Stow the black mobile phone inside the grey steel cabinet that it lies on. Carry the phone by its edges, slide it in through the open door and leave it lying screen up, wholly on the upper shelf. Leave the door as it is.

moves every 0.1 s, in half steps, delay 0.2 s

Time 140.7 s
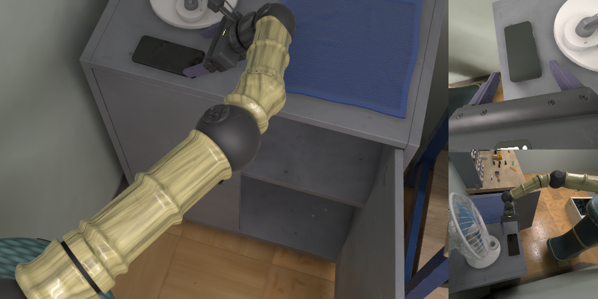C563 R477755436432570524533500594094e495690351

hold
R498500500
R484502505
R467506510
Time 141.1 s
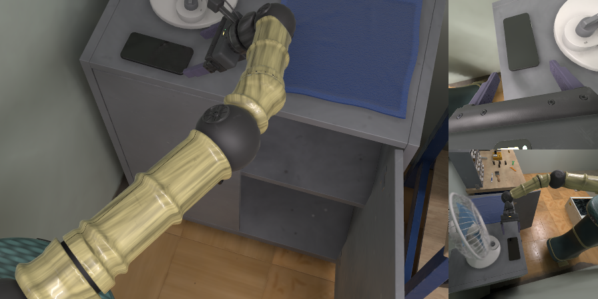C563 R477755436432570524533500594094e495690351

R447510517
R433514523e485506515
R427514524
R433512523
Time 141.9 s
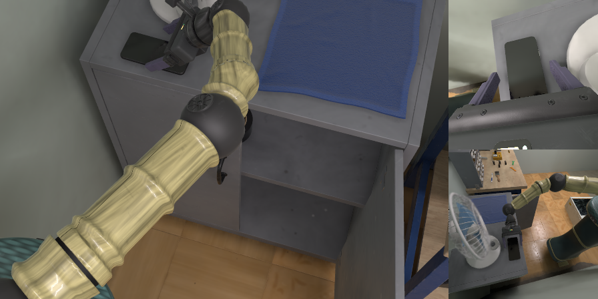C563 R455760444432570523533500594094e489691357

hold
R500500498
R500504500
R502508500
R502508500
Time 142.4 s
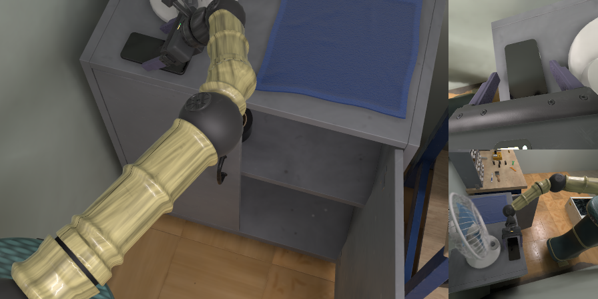C563 R455760444432570523533500594094e489691357

R502508500
R500510500
R500510500
R500510500
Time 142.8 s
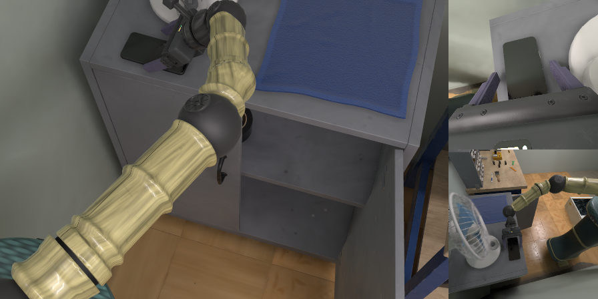C563 R455762444432570524533500594094e488692357

R500510498
R500510498
R500500500
hold
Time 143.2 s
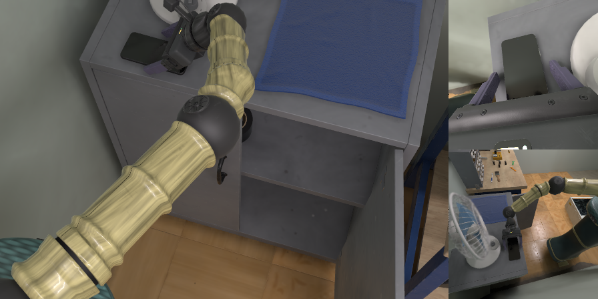C563 R455764444432569524533500594093e488694358

hold
hold
hold
hold
R500498500500500500460
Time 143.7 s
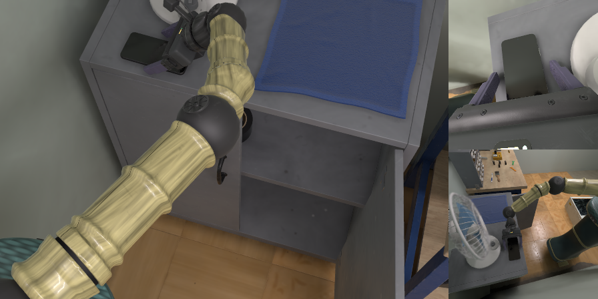C563 R455764444432570523533500594094e488694358

R500498500500500500460
R500498500502500500460
R500498500502500500490
R500498500500500500490
R500498500500500500490
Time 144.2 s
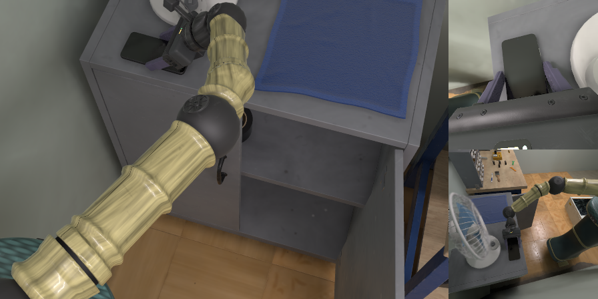C563 R455764444432570524533500594072e488693357

R500494500
R500480498
R500466498
R500458498
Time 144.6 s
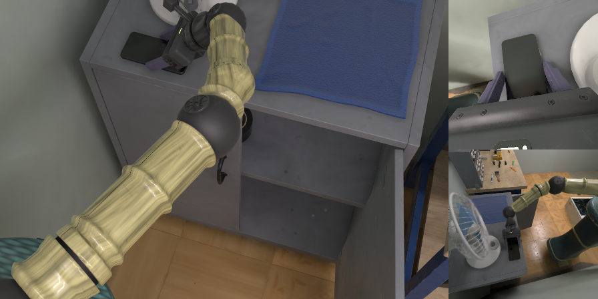C563 R455763444432570524533500594072e488693357

R500462500
hold
R498494500
hold
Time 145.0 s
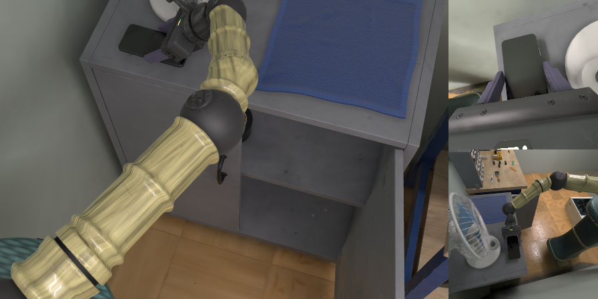C563 R455756444433570524533500594072e490688356

hold
R512496491500506500500
R527492479500510500500
R548486458500518502500
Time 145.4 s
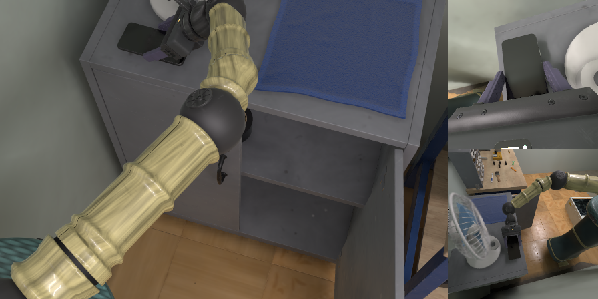C563 R455755444432570524533500594072e491686355

R565484443500526502500
R576484432500532500500
R576486428500534500500
R572488424500534500500
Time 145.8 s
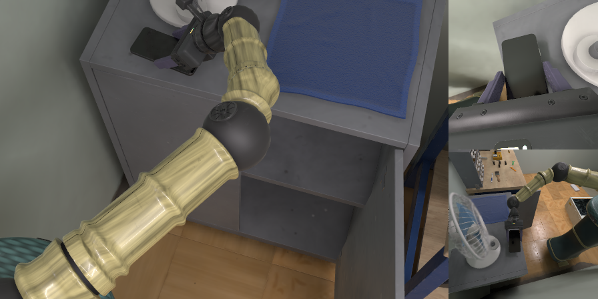C563 R467753434437570535548500588072e504678340

R570492423500534500500
R568498421500536502500
R564502421500536502500
R560506423500536500500
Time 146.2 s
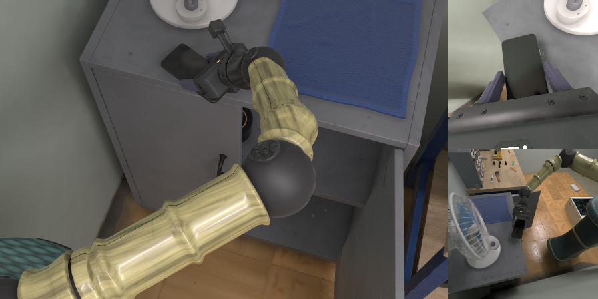C563 R482751418449570550570500572072e514669318

R558510423500536500500
R554516425500536500500
R552522427500536500500
R548526430500536500500
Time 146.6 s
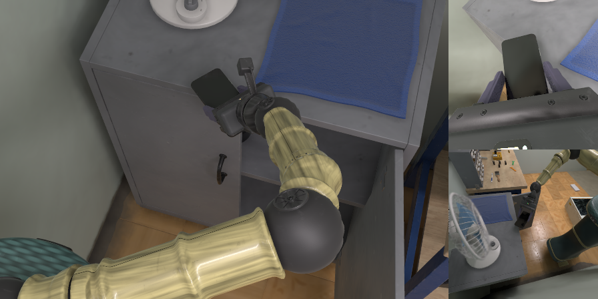C563 R496753401464569563587500550072e519664300

R546534430500536500500
R543540434500536500500
R543546440500536500500
R541554446498536500500
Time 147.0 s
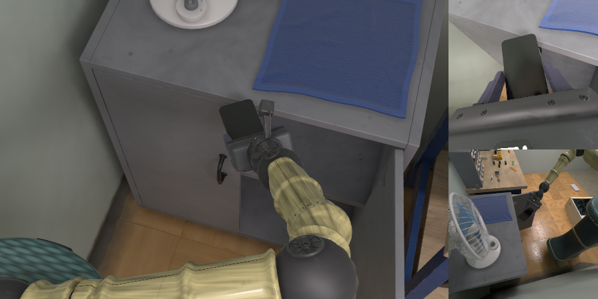C563 R506760386483569570597500524072e520665287

R540562452500536500500
R544572458500536500500
R544578466500534500500
R541578478500532500500
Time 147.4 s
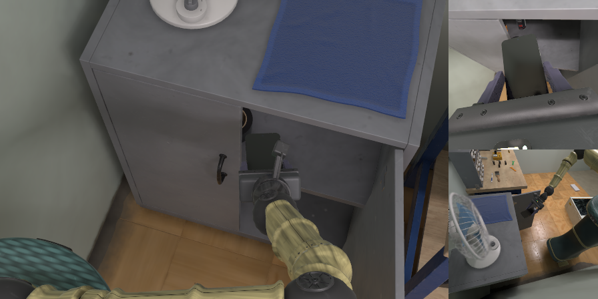C563 R515772375502570572600501496072e522675280

R535570488500528500500
R526550495500518500500
R516530499500510500500
hold
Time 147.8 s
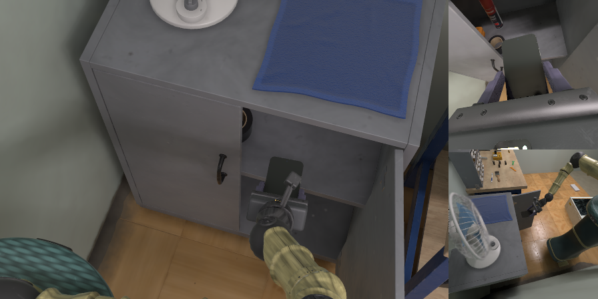C563 R524789371518570569597501474072e522689280

R500502500500502498500
hold
hold
hold
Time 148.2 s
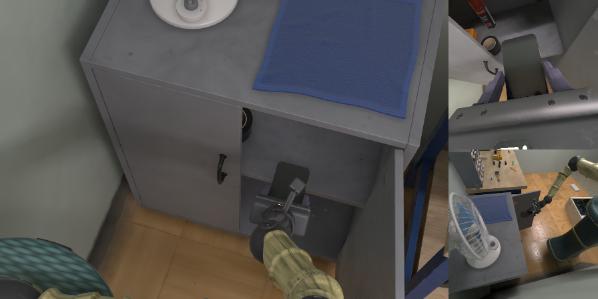C563 R525792371521570569596500471072e522691280

hold
R500496500
hold
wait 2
R500500500
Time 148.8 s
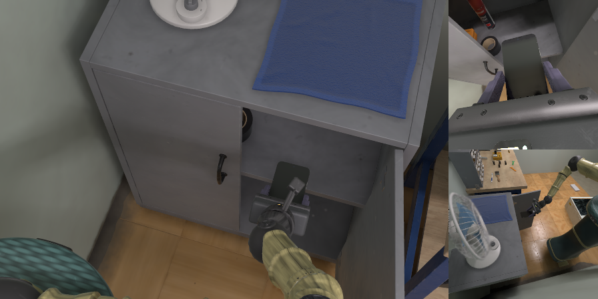C563 R525791371521570569596500471072e522690280

R500506500e500508498
R500514500e500516498
R500522500e500524496
R500530500e500532498
R498538500e500540498
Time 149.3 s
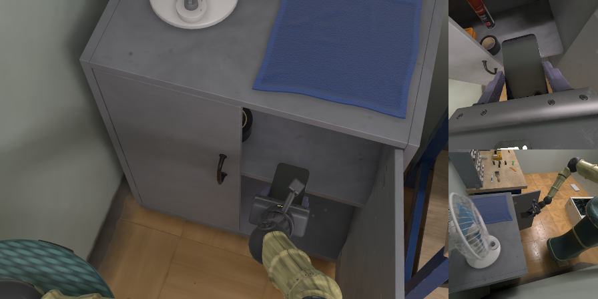C563 R525795371521570569596500471072e522694280

R500544500e500546498
R500550500e500552498
R500558498e500558500
R500554498e500554500
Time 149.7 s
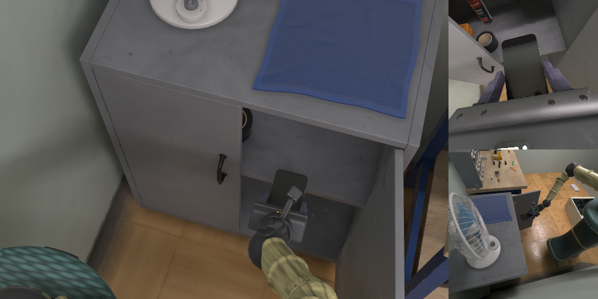C563 R525805371521570569596500471072e522704280

R500544500e500546500
R500542500e500544500
R500540500e500542500
R500540500e500542498
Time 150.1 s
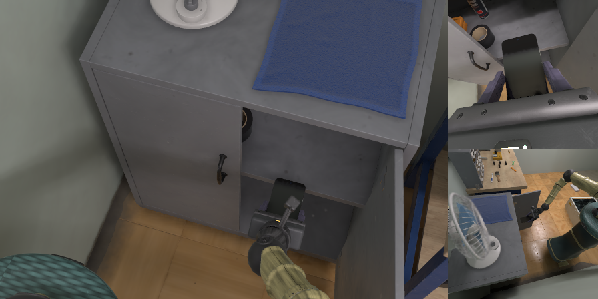C563 R525816371521570569596500471072e522715280

R500542498e500544498
R498544498e500544500
R498540500e500540500
R500538500e500538500
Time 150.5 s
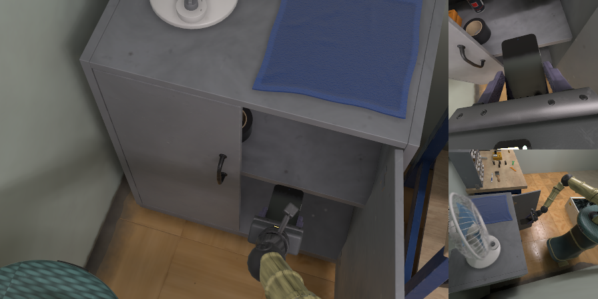C563 R525824371521570569596500471072e522722280

R500536500e500538498
R500540500e500540498
R500538500e500540498
R500540500e500540498
